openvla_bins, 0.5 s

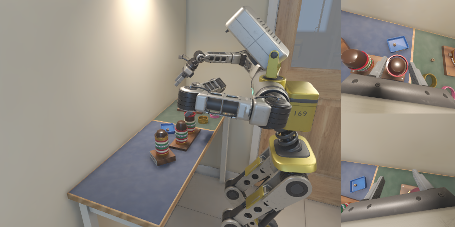R 38 -198 1517, -64 68 35, 5 -42 91, 76. L 99 -9 1249, -58 58 57, 43 -38 82, 59. Base. Camera 640, -3 -91 -41

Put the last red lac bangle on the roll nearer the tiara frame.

128 128 128 128 128 128 176 129 144 135 128 128 128 176 128 128 128
